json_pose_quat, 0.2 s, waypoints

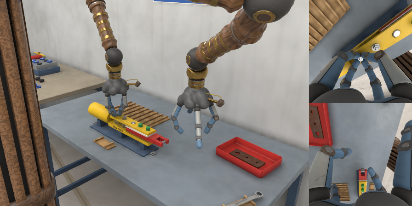R 488 -316 201, 0 0 -100, -71 70 0, 79, tips 0 -50 179, 144 0 160, 0 49 179, -144 0 160. L 472 153 134, 0 0 -100, 12 -99 0, 15, tips 0 17 179, 16 1 179, -1 -17 180, -18 0 179. Base. Camera -339 -927 735, 65 65 -38, 71 -71 0
{"right": {"position": [0.488, -0.316, 0.201], "rotation": [0.002, -0.384, 0.923, 0.001], "gripper": 0.079, "thumb": [0.000, -0.050, 0.179], "index": [0.144, 0.000, 0.160], "middle": [0.000, 0.049, 0.179], "ring": [-0.144, 0.000, 0.160]}, "left": {"position": [0.472, 0.153, 0.134], "rotation": [0.002, -0.998, -0.060, 0.000], "gripper": 0.015, "thumb": [0.000, 0.017, 0.179], "index": [0.016, 0.001, 0.179], "middle": [-0.001, -0.017, 0.180], "ring": [-0.018, 0.000, 0.179]}, "base": [0.000, 0.000, 0.000]}

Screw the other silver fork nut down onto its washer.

{"right": {"rotation": [0.002, -0.385, 0.923, 0.001], "gripper": 0.080, "index": [0.147, 0.000, 0.156], "middle": [0.000, 0.050, 0.179], "ring": [-0.146, 0.000, 0.157]}, "left": {"position": [0.472, 0.153, 0.133], "rotation": [0.003, -0.986, -0.164, 0.001], "gripper": 0.017, "thumb": [0.000, 0.019, 0.179], "index": [0.017, 0.000, 0.179], "middle": [-0.001, -0.019, 0.180], "ring": [-0.020, 0.000, 0.179]}}
